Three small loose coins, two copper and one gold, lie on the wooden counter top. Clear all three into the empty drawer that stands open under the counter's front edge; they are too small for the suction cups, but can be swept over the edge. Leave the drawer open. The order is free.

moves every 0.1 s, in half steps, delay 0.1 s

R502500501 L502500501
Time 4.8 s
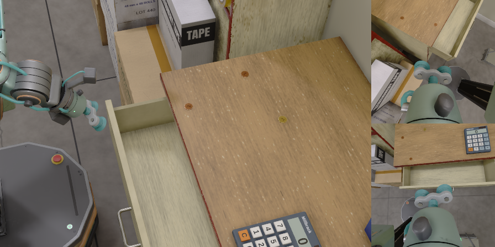C553 R453744436551582523544498410040e399683484 L460763559534581452416504446040e381703630

R513504506498500499500e496500502 L500500500
R533510514497498497500e497500503
R558518525494494495500e512506510
R580526535491494495500e521510512
R589532540491494495500e524510512
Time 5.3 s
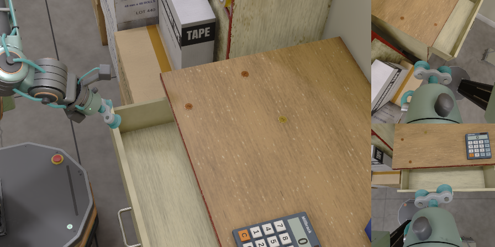C553 R465748441553582521547493412040e401684486 L460763559534581452416504446040e381703630

R590534541491492492500e528512510
R587534539489492491500e532514508
R587536539491494492500e535514508
R586538540491494492500
R587540539491492492500
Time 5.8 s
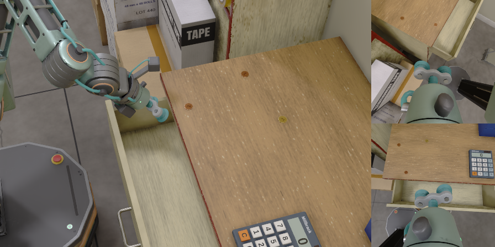C553 R487757451556581518552483416040e408686487 L460763559534581452416504446040e381703630

R589542540491492492500e548526508
R587542539492494491500e536516491
R586542538491494490500e532508477
R583544538489492491500e536508470
R583544538491492492500e545518475
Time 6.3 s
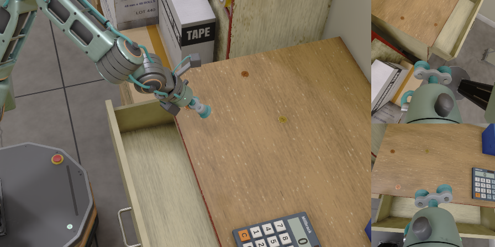C553 R513770463560579515557471423040e423692485 L460763559534581452416504446040e381703630

R586544538491494492500e552528481
R586546538491494492500e556540495
R584548536491494492500e560548503
R584550534489494491500e559550495
R582550532489494491500
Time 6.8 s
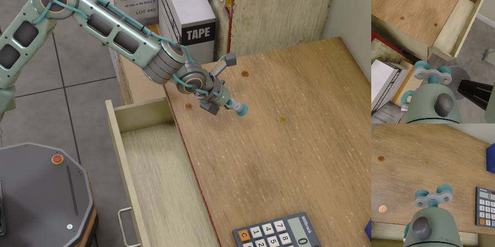C553 R536782473564576512560461430040e439703482 L460763559534581452416504446040e381703630

R582552529491492492500
R582556529491492492500
R572552523491494492500
R554544516492496494500
R532528508
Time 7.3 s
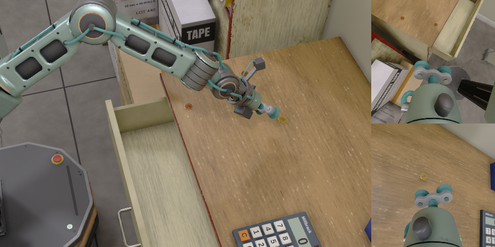C553 R556796481567573510561452437040e453721483 L460763559534581452416504446040e381703630

R514512502
R504502498498498499500
hold
R500500500
hold
hold
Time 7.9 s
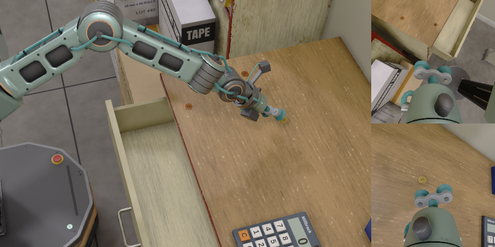C553 R558798481568573510562451438040e454724482 L460763559534581452416504446040e381703630

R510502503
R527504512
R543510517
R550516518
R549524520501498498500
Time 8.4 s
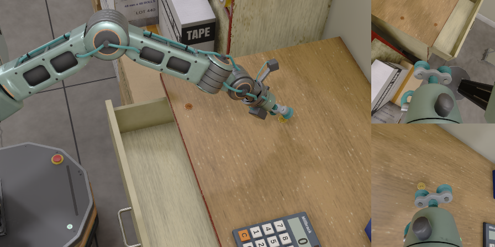C553 R567800485568573510562451438040e459732480 L460763559534581452416504446040e381703630

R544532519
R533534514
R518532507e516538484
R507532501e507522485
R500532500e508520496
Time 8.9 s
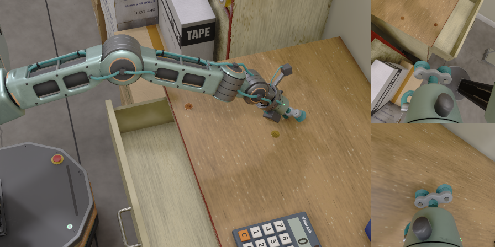C553 R574809488568573511562451438040e464745476 L460763559534581452416504446040e381703630

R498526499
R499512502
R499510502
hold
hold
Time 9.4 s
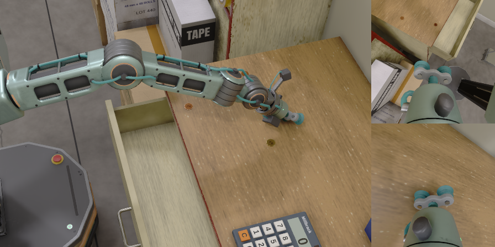C553 R574812488568572511562451438040e465747476 L460763559534581452416504446040e381703630

R497504500
R491486495
R480466483499504502500
R458456463499506502500
R438460443500508500500
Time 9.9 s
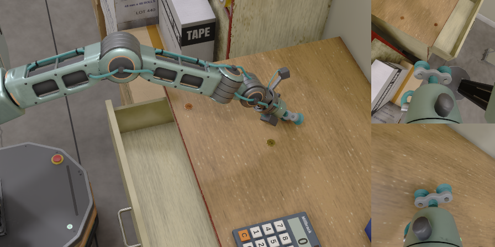C553 R570806483568573509561452437040e462737476 L460763559534581452416504446040e381703630

R426476433500508500500
R425494430500508503500e468434494
R439504442499508504500
R455506457
R475504477499502502500
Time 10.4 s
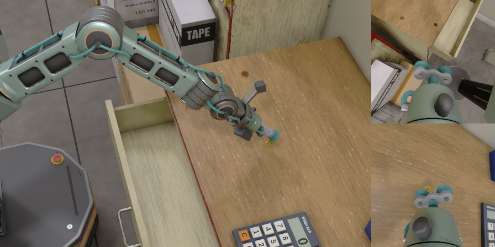C553 R553804468568573505557452433040e455721475 L460763559534581452416504446040e381703629

R491502490
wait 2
R500500500
hold
R503500500
R519502503
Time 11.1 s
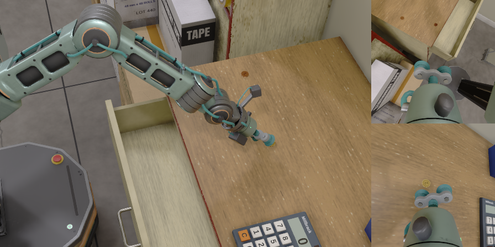C553 R551804466567574504557452433040e454720474 L460763559534581452416504446040e381703630

R535506505
R549510507
R552516507
R540520505
R524522502
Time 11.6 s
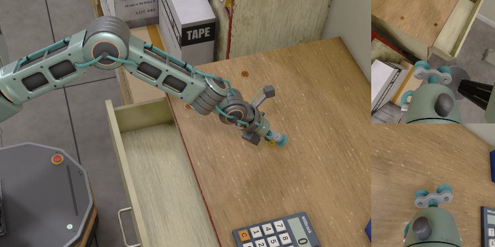C553 R562807467567574504557452433040e460730471 L460763559534581452416504446040e381703630

R510528501
R500530500
R487520497500502500500
R474512494
R459506490500500503500e485472511
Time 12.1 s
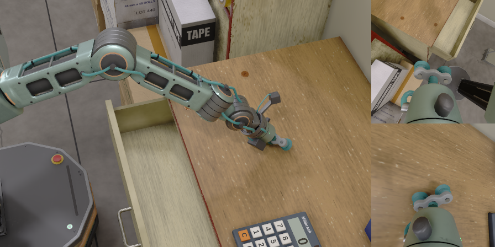C553 R563813467567574504556452433040e461732471 L460763559534581452416504446040e381703630

R445506485
R433506481500502503500
R425506477499504504500
R421506476
R421506476499502504500e474460509
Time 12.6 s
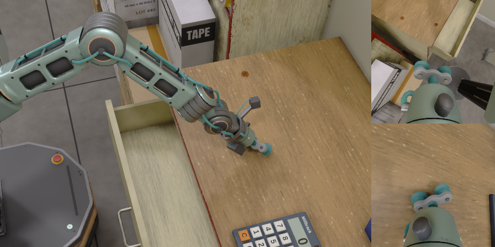C553 R546813462565576503556454431040e454720473 L460763559534581452416504446040e381703629

R421506476498502506500
R421506476498502506500
R420506475499502504500
R421506476499502504500
R431506479499502504500e482476500
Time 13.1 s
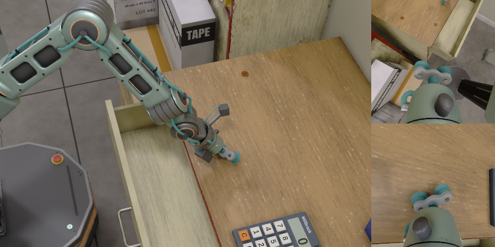C553 R525813456563578501557456431040e447710472 L460763559534581452416504446040e381703629

R443504484500502503500e485482503
R456504487500502503500
R463504488
R466504490500500503500
R466502490
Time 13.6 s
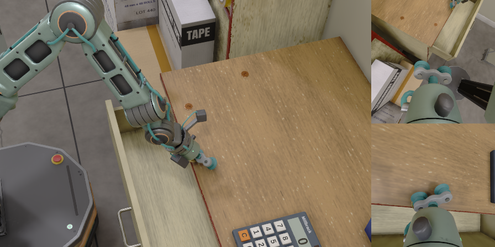C553 R512813452561579501557457429040e444706472 L460763559534581452416504446040e381703630

R468502489499502502500
R474500491499502502500
R483498496
hold
hold
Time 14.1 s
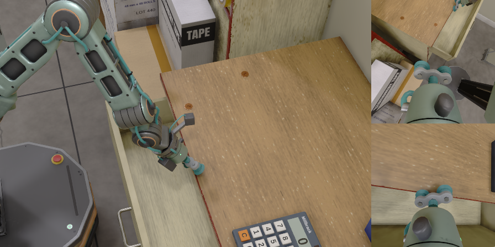C553 R506813450560580500557458429040e442704471 L460763559534581452416504446040e381703630

hold
R498480514500496500500
R496460533500490500500
R490456562500484500500
R487464588501480498500e461478550
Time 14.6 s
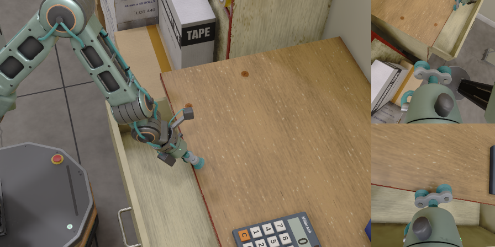C553 R505808455560580503560458432040e437699474 L460763559534581452416504446040e381703629

R485478602501480498500e464486559
R484488607500480500500e468492557
R484498607500480500500e473498551
R485502602501480498500e481496526
R486504585501482498500e490494502
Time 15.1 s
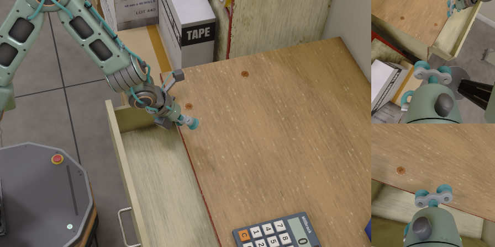C553 R501804483559580514572457445040e428697488 L460763559534581452416504446040e381703629

R490504562501486498500e499494489
R495504535e502496488
R498502514
hold
hold
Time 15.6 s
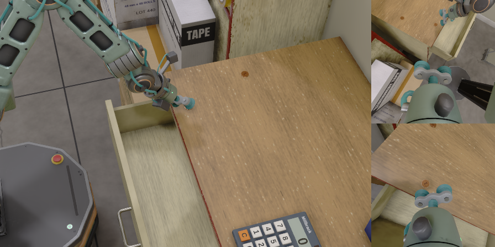C553 R499805495558579519575457451040e428696487 L460763559534581452416504446040e381703630

hold
hold
R516502506
R533504514
R543510517
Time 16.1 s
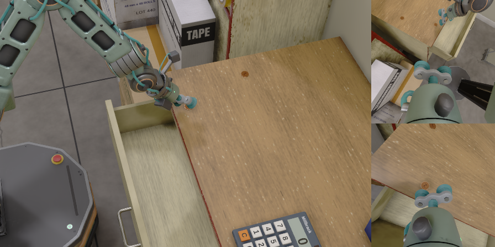C553 R502805496558579519575457450040e430698487 L460763559534581452416504446040e381703630

R544516519500498500500
R534520515
R521522509
R507528504
R500530500
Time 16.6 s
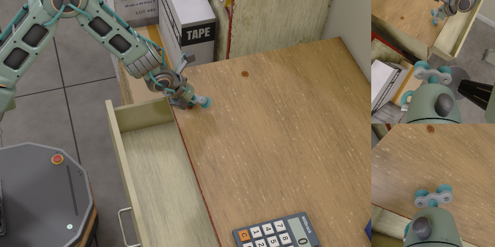C553 R510811499558579520576457451040e437704488 L460763559534581452416504446040e381703630

R491520495
R479510491499500502500
R470504486
R464504483499502502500e487490503
R466502482e487490503
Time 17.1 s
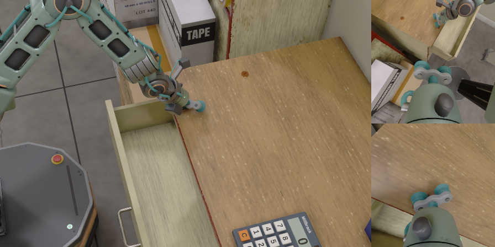C553 R505813497557580519576457451040e436704488 L460763559534581452416504446040e381703630

R469502484499500502500e488490498
R470502486e490490497
R472502484e493492496
R472502484499500502500e491490495
R475498487e491490495
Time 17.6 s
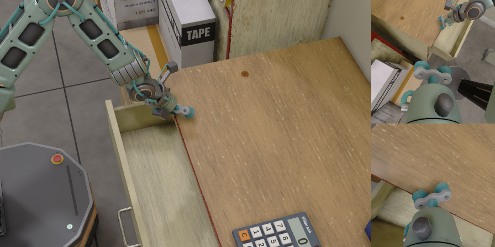C553 R498814493556581518576458451040e434701487 L460763559534581452416504446040e381703630

R484498492e494494498
hold
hold
hold
R511480509
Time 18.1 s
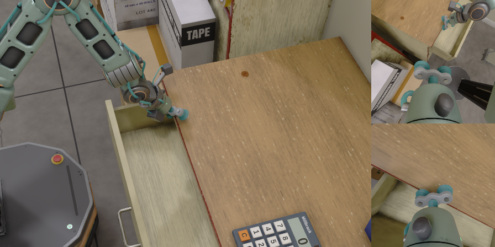C553 R495813492556581518577458451040e433700487 L460763559534581452416504446040e381703630

R526462519501498498500
R546460536503496497500
R567466551502496494500
R579476558502496494500
R581486559502494494500e525530520
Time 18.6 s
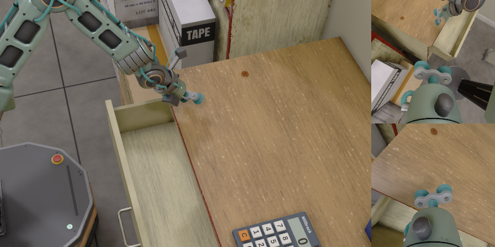C553 R509804503558579521577456453040e432701488 L460763559534581452416504446040e381703630

R581492559502494494500
R581494559502496494500
R582498558504496493500
R579504558504494493500
R567506548502496494500e541544495
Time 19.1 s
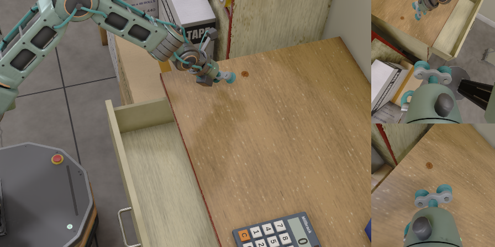C553 R531804519560575526577454456040e442713492 L460763559534581452416504446040e381703629

R549504535501498496500e532534493
R526502519
R509502508
R502500501
hold
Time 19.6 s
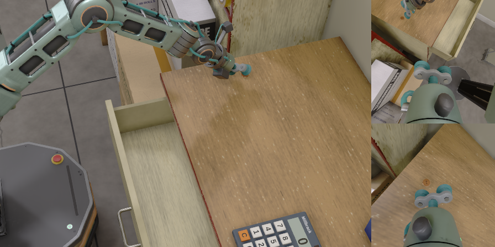C553 R538804525562574527576452456040e447718492 L460763559534581452416504446040e381703630

hold
R518502507
R536504517
R546510526
R548516527
R539520519
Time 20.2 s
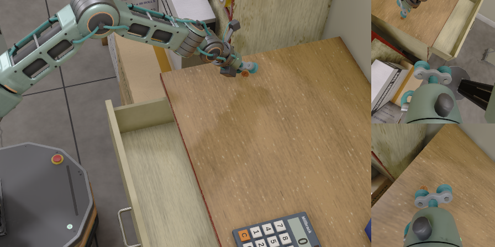C553 R546806529561574527577453456040e452727493 L460763559534581452416504446040e381703630

R522522511
R509526505
R500530500
R491522492
R479512485
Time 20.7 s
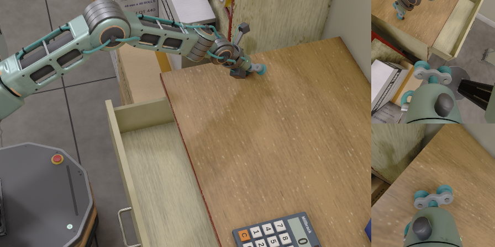C553 R551812531562574527576452456040e455733493 L460763559534581452416504446040e381703630

R465506476499500502500e484468500
R454506467499502502500e479460501
R445506460497502503500e477454496
R439506454499502504500e476452491
R436506452499502504500
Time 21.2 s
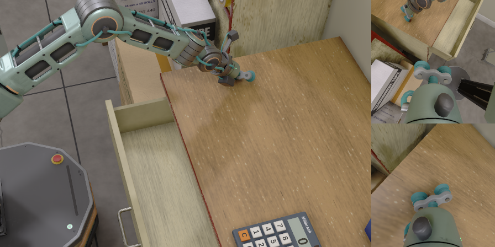C553 R540813523561575526577453456040e450722492 L460763559534581452416504446040e381703630

R434506451497502503500
R433506452496502505500
R433506452496502505500
R436506452497502503500
R436504452499504504500e476468488
